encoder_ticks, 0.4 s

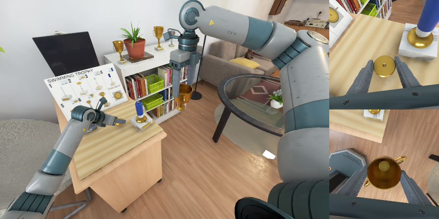R joints 108 50 -85 109 -73 103 -142, 543 -274 336, 0 0 -100, 41 -91 0, 80. L joints 43 15 -36 93 -140 77 -2, 747 29 64, 48 -45 -76, -68 -73 0, 54. Torso joints 652. Camera 134 -32 635, 70 -27 -66, -36 -93 0
3273,2615,1077,3289,1218,3219,428,80,2533,2219,1638,3104,455,2925,2026,54,652

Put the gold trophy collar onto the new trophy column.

3274,2615,1077,3289,1219,3219,428,70,2631,2179,1644,3135,503,3041,2059,44,652
